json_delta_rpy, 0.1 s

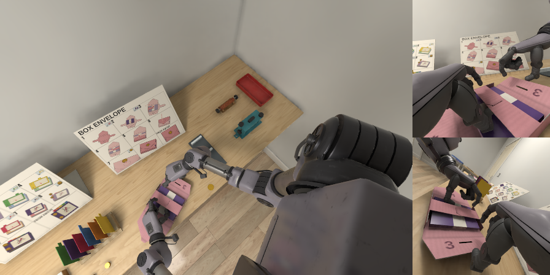R 400 -101 846, 17 27 -95, 56 77 32, 38, tips 14 9 115, 24 82 116, 5 43 74, -11 40 66, -27 38 59. L 394 21 831, 22 -64 -74, -88 20 -43, 36, tips 17 -12 114, 24 -82 115, 5 -43 74, -11 -40 66, -27 -38 60. Base. Camera 188 -50 1768, 18 -33 -93, -87 -49 0

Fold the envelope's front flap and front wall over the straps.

{"right": {"position": {"x": 0.5, "y": 6.7, "z": 7.7}, "rotation": {"roll": 1.7, "pitch": 1.0, "yaw": 0.1}, "grip": 0.39}, "left": {"grip": 0.41}}
